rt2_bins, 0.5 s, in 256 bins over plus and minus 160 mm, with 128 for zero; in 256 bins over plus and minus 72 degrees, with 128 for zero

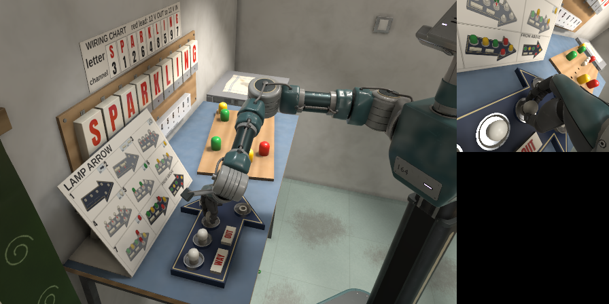R 563 -248 58, 2 0 -100, -10 -99 0, 19, tips 14 29 124, 25 63 126, 6 64 126, -10 43 56, -22 41 51. Base. Camera 840 417 758, -37 -75 -55, -90 42 3

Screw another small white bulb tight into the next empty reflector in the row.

0 128 128 128 127 128 172 173 128 117 130 128 138 129 128 137 129 128 128 129 128 128 129 128 128 128
